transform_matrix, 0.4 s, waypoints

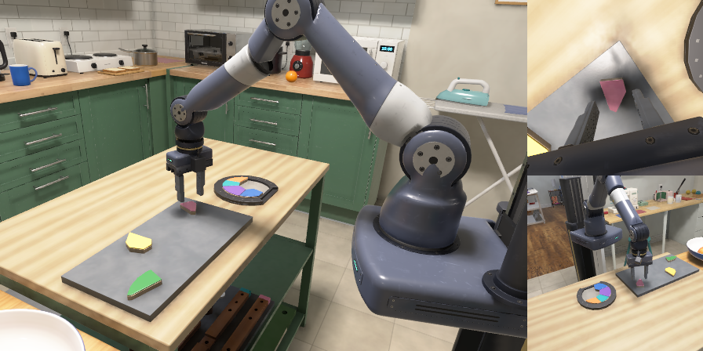R 586 -156 864, 0 0 -100, -58 -81 -1, 50. Base. Camera 280 688 1306, 12 -91 -40, -99 -16 6
matrix: 0.814 -0.581 0.005 0.586 -0.581 -0.814 0.004 -0.156 0.001 -0.006 -1.000 0.864; gripper: 0.050
base: 0.000 0.000 0.000

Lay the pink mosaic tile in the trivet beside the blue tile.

matrix: 0.814 -0.581 0.005 0.585 -0.581 -0.814 0.004 -0.157 0.001 -0.006 -1.000 0.843
